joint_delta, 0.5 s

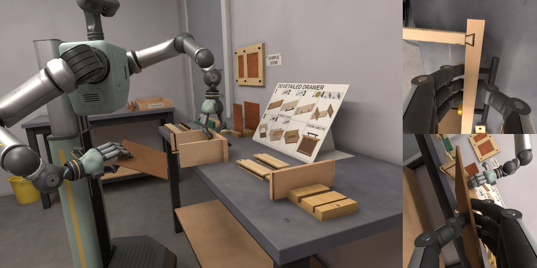R joints -63 12 52 121 -74 51 23, 188 -307 892, 70 71 -1, 27 -25 93, 0, tips 0 -10 144, 23 7 146, 0 6 146, -23 6 147. L joints 108 2 -115 88 -66 22 10, 499 -41 885, -6 -2 -100, 97 23 -7, 12, tips 0 16 144, 23 -13 146, 0 -13 146, -23 -13 146. Torso joints 679. Base. Camera 442 -1158 1141, 1 97 -22, 100 -2 -7

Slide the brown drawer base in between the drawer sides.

R546570206377541522098500t500523487i500487493m500486493r500487494 L499500499499500499499488t500477489i500514494m500513495r500513495 B500500500
